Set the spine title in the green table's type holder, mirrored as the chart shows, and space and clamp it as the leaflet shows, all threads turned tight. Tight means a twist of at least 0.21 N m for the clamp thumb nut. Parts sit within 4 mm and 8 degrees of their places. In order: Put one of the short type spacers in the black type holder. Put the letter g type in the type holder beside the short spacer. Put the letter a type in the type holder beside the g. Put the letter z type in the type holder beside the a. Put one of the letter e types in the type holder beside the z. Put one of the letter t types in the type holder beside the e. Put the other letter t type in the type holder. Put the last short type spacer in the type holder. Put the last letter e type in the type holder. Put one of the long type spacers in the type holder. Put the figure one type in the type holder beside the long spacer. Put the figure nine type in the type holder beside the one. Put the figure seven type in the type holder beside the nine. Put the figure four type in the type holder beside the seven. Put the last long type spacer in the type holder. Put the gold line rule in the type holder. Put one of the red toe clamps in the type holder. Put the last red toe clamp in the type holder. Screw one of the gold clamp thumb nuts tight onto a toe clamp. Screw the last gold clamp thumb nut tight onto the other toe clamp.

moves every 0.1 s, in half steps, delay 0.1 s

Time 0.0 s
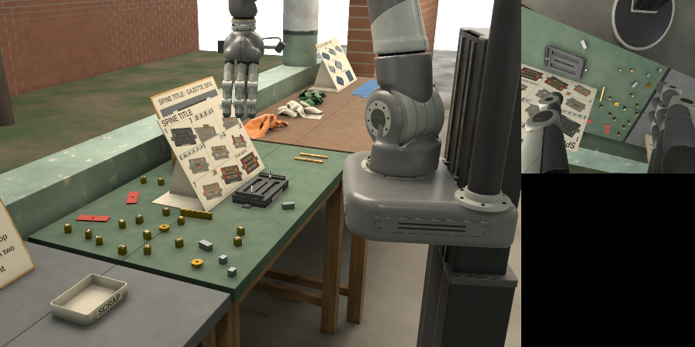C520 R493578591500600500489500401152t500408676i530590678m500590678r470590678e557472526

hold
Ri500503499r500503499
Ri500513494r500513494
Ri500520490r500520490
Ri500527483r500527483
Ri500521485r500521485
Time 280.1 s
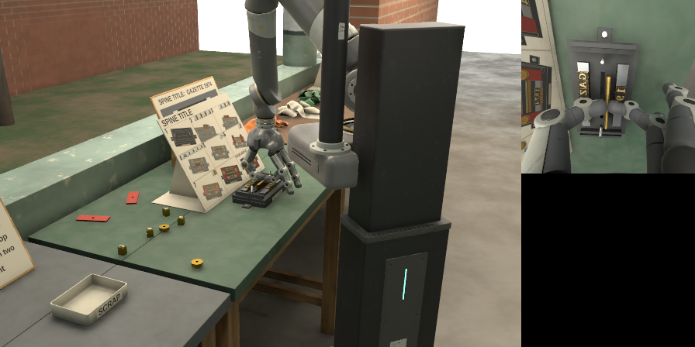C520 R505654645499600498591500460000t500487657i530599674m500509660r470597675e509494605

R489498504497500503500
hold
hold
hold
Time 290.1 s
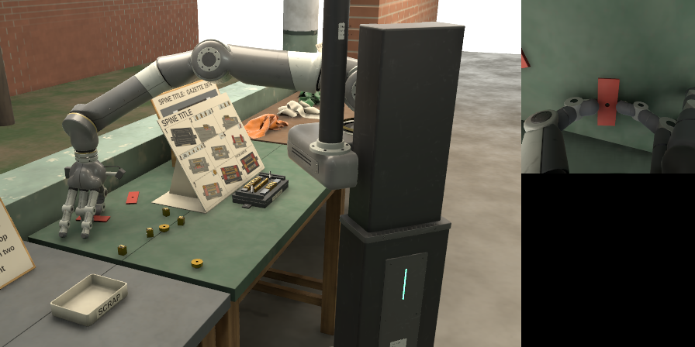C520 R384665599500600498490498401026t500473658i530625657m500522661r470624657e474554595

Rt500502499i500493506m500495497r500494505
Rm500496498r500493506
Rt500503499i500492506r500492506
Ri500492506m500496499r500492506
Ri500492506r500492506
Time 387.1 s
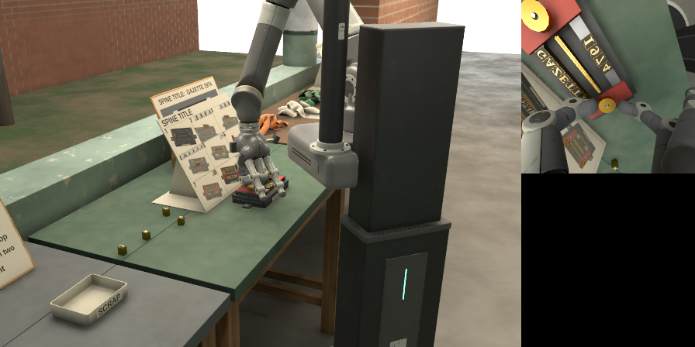C520 R496654629504600493554492416029t500473658i530625657m500526661r470622659e531493629

Rm500499499
Rt500505497i500497503m500490495r500497502
Rt500512494i500493506m500481490r500494505
R501500498500506500500t500516491i500493506m500476486r500493506
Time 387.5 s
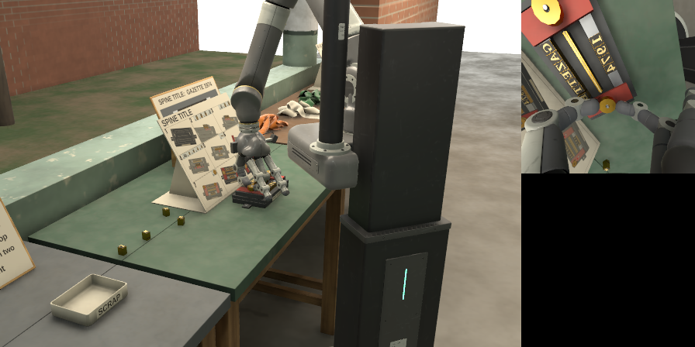C520 R496654629505600493559492419023t500475658i530624657m500521660r470623658e531493629

R500500500500536500500i500492506m500478487r500492506
R498500499500570500500t500516492i500492506m500477488r500492506
R498500499500584500500i500492506r500492506
R498500499500586500500t500516492i500492505r500492505
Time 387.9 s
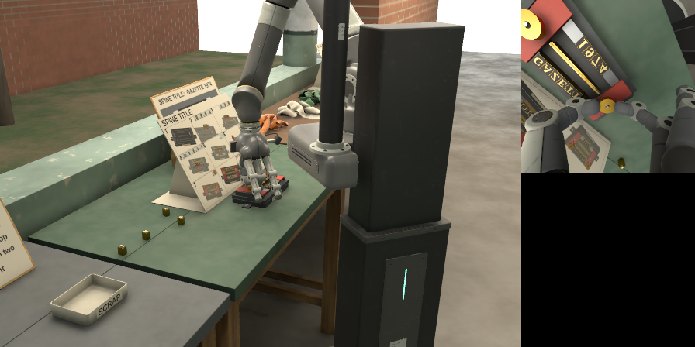C520 R496654629503600492534492406020t500476657i530614665m500520659r470614665e531493628

R498500499500586500500i500492505r500492505
R498500499500584500500i500493504r500492505
R500502500500584500500i500493504r500492505
R500502500501582498500
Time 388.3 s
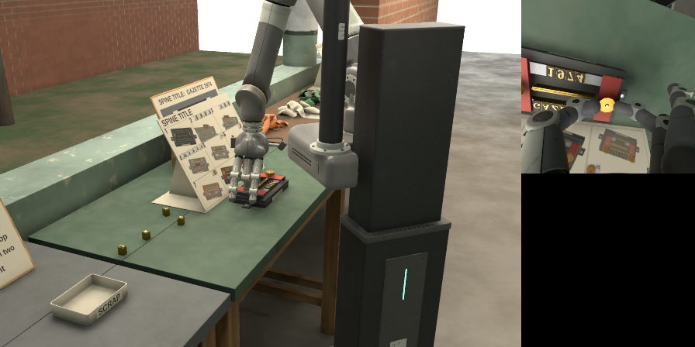C520 R496653629497600492469491405019t500476658i530605672m500518659r470605672e530491625

R502502501501564498500i500495502m500479489r500497501
R502502501500540500500
R502502501500520500500t500516491i500496501r500499500
Ri500496501r500497501
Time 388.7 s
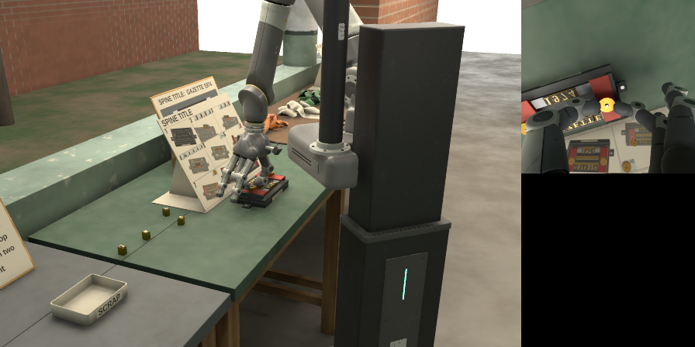C520 R496653629494600494429491430019t500476658i530598675m500518658r470598675e528490622

hold
hold
R500502500501520498500
R500502500501538498500
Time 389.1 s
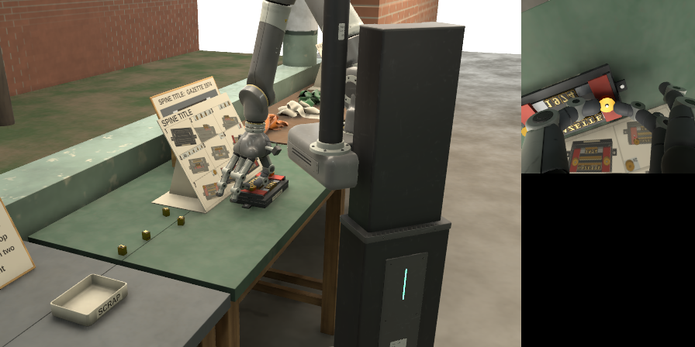C520 R496653629494600494428491432019t500476658i530594676m500518658r470596676e528490622

R500502500501536498500
R502502501501528498500
R503504499501516498500
Rt500516490m500479490r500499501
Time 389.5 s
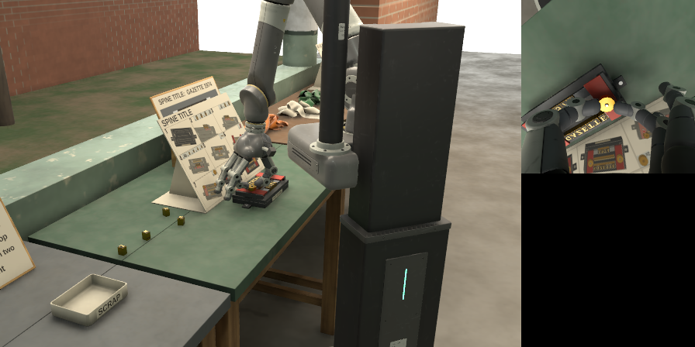C520 R495653630493600496413491451019t500476658i530594676m500518658r470596676e526490620

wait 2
Rt500509495m500489496
Rt500501500m500499500r500501499
Rt500498500m500501500
Rt500497500m500502501
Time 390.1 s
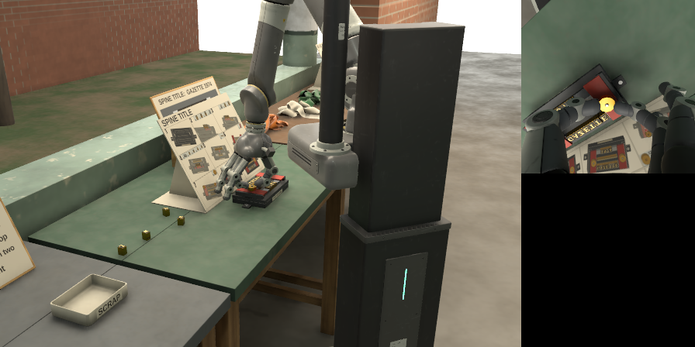C520 R496653630493600496412492453021t500475658i530594676m500519658r470595676e526490620

Rt500496500m500503501
R500502500500500500500i500502499m500503501r500502499
Ri500504498m500503501r500503499
Ri500507497m500502500r500506497
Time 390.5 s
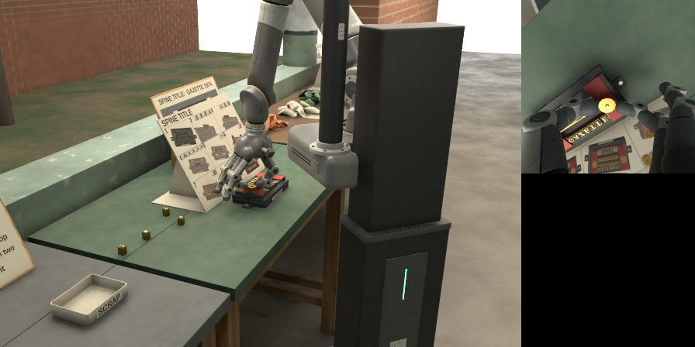C520 R496654630493600496412492453027t500472658i530595675m500522659r470597675e526490619

R500500500500480500500i500514493m500502501r500515491
R501500498500448500500i500520488m500502501r500516490
R501500498500426500500t500501500i500518488r500516489e505504513
R500500500500420500500i500514490r500512491
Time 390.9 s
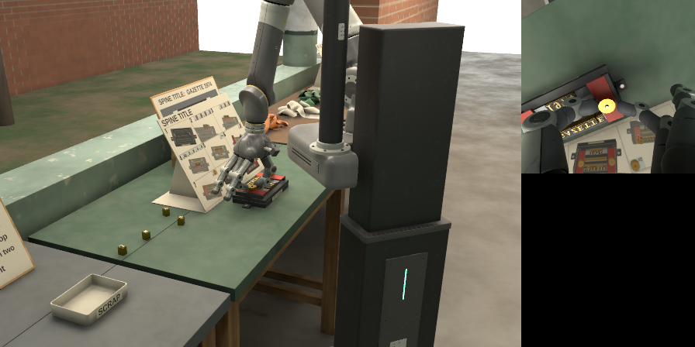C520 R496654629494600494427492432030t500471658i530613666m500524660r470612666e527490621

R500500500500420500500m500501500r500509493
R502500501500420500500i500505496r500506495
R502500501500438500500m500495500r500504497
R500500500500472500500m500495500
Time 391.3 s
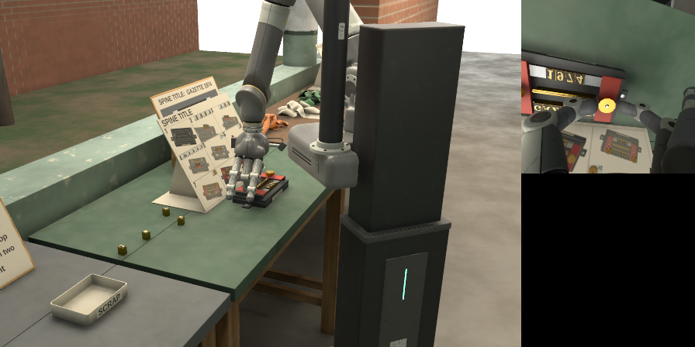C520 R496654629498600492480492402030t500472658i530623658m500525660r470623658e529492625

Rm500495500
Rm500495500
Rm500499500
Rt500504498i500498501m500495497r500498501
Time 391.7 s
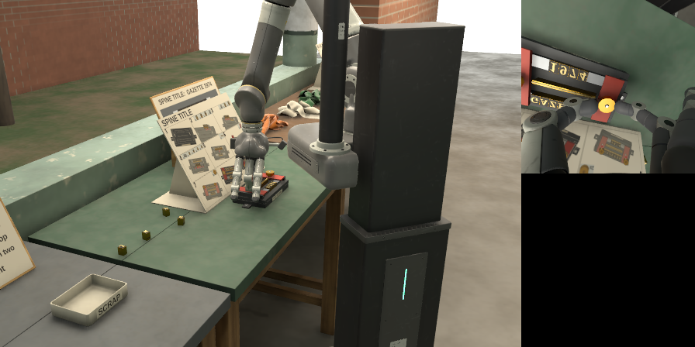C520 R496654629499600492487492401024t500472658i530624657m500520660r470625657e529492625

Rt500510495i500493506m500487492r500495504
Rt500515493i500492506m500478487r500493506
R500500500500520500500t500514493i500492506m500477487r500492506
R500500500500552500500t500515493i500492506m500477487r500492506
R500500500500562500500i500492505m500476487r500492506
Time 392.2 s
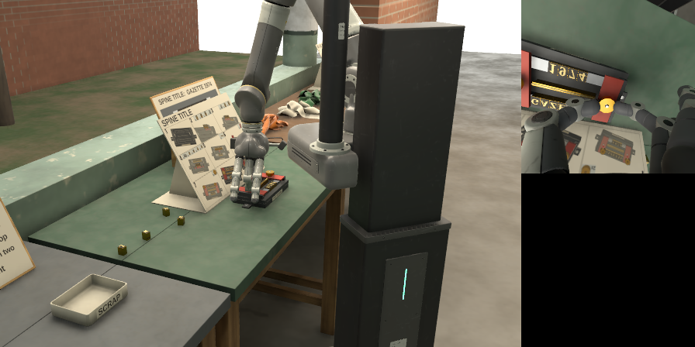C520 R496654629498600492480492402020t500475657i530616664m500518659r470618663e529492625

R501500503500550500500i500492505r500492505
R502502501500532500500i500492505r500492505
Rt500516491i500492505r500492505
Ri500492504r500492505
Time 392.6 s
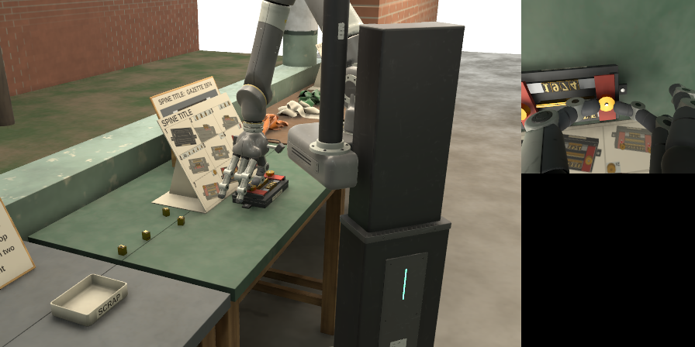C520 R495653629495600493448491415020t500475658i530606670m500518659r470607670e528491623

Ri500491504r500492504
hold
R505502498501514498500i500496502r500495502
R505502498501532498500
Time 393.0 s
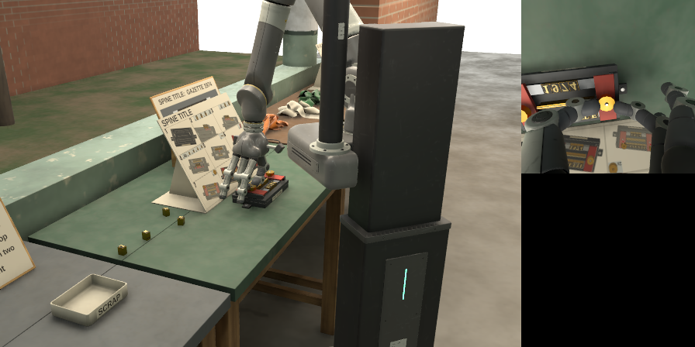C520 R495653629495600493447491416020t500475658i530596675m500518659r470598675e528491623

R505502498501538498500
R506502496500532500500
R509502495500522500500
hold
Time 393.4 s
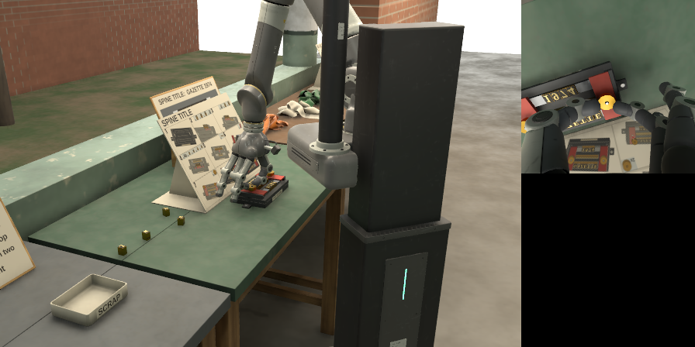C520 R495654630494600494429491430019t500476658i530595676m500518659r470596676e528491622

R508502492501504498500
hold
hold
Rt500508496m500487494
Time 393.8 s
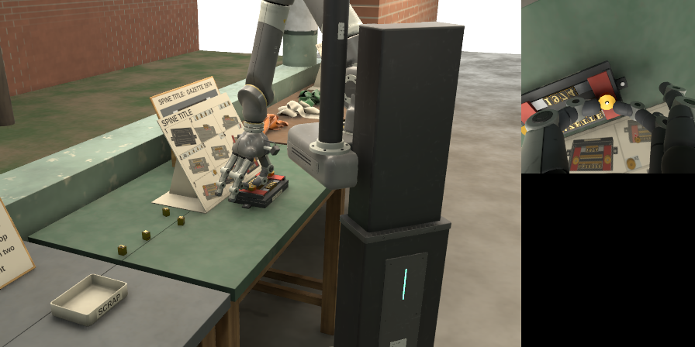C520 R495654630493600494427491433018t500476658i530594676m500518659r470596676e527491622

Rt500500499m500499500
Rt500498500m500501500
R508504492t500497500m500503500
Rt500497500m500503500
Rt500495500i500509496m500506500r500508496
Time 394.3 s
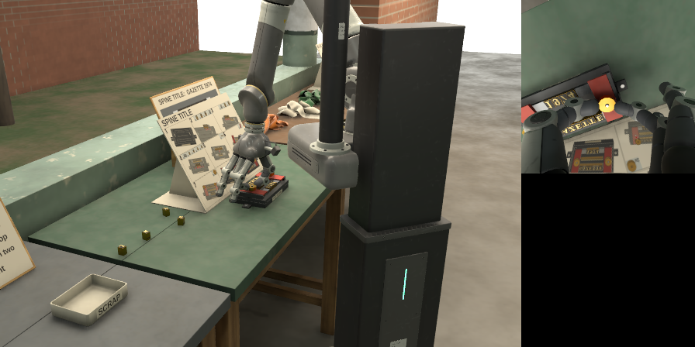C520 R496654629494600494426492433024t500473658i530594676m500520659r470596676e527491621

Rt500496500i500519490m500506500r500518490
Rt500499500i500520488r500520488
Ri500516489m500502501r500517488
Rt500502501i500512491m500500501r500512491
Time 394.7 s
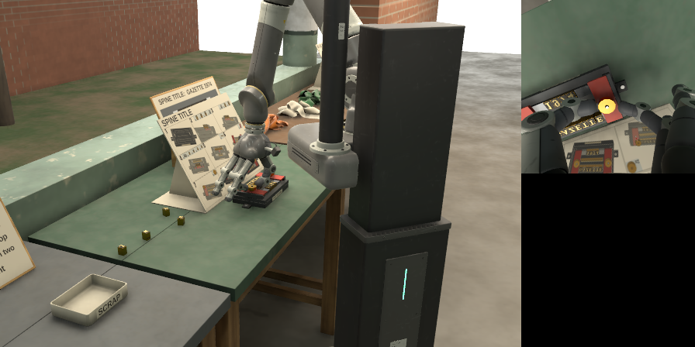C520 R496654629494600494426492433033t500470657i530613666m500526659r470614666e527491621

R500498500i500509493r500508494
Rt500501500
R500490500r500501499
R500472500i500501499
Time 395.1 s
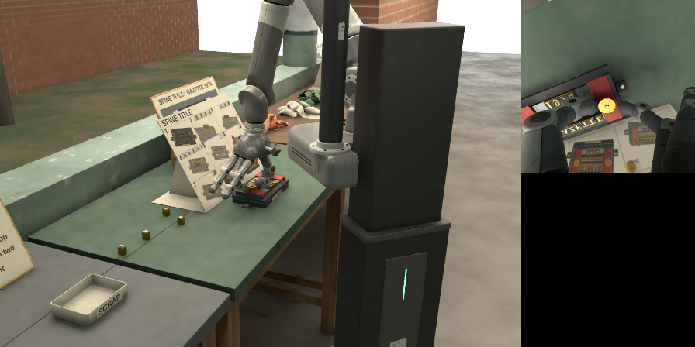C520 R496654629494600494426492433031t500472658i530624658m500526660r470624658e527491621

R502450501t500499500m500501500r500501499
R503430503r500503497e545454452
R503410503t500497500m500503500r500503497e558448436
R505394504501500498500
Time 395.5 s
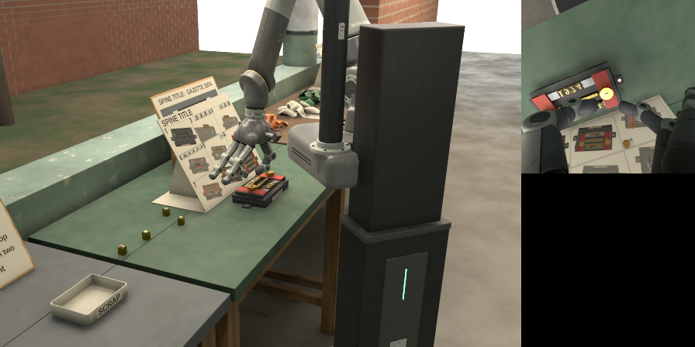C520 R496641630494600495426492433033t500471658i530624657m500527660r470623659e534483614

R515394515502500496500t500497500m500503500r500503497
R529406534502500494500
R539442547503500493500
R542490549506500492500t500499500
